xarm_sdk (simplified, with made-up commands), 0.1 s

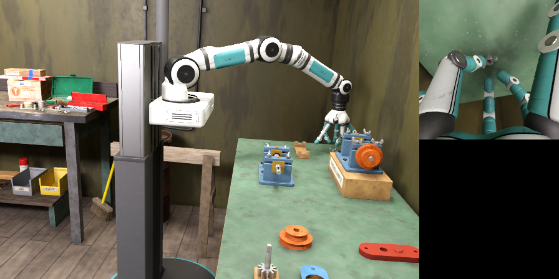R 713 310 49, 0 0 -100, -35 94 0, 28, tips 0 -22 147, 110 -35 132, 12 18 147, -13 18 146, -113 -37 129. Base. Camera 339 -1459 528, -11 96 -28, 99 12 4
arm.set_servo_cartesian([712.6, 310.0, 49.1, 180.0, 0.0, -159.3])
arm.set_gripper_position(149)
arm.move_thumb(0.0, -22.3, 146.8)
arm.move_index(110.0, -35.3, 131.9)
arm.move_middle(12.3, 17.6, 146.6)
arm.move_ring(-12.8, 17.8, 146.4)
arm.move_little(-113.3, -36.5, 128.8)
base.move(0.0, 0.0, 0.0)

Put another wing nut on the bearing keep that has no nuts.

arm.set_servo_cartesian([713.5, 310.3, 24.6, 179.9, 0.1, -159.4])
arm.set_gripper_position(152)
arm.move_thumb(0.0, -22.5, 146.9)
arm.move_index(113.7, -36.5, 128.2)
arm.move_middle(12.5, 17.9, 146.8)
arm.move_ring(-13.2, 17.8, 146.7)
arm.move_little(-112.5, -36.5, 129.7)
